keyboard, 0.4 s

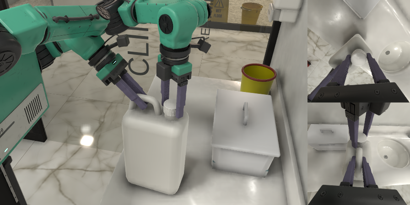R -25 462 626, 67 70 -24, -34 0 -94, 18. L 48 459 600, 0 100 -1, 57 0 -82, 49. Camera 760, 0 60 80, 100 0 0

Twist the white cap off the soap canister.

R> x18 L> e5 z7
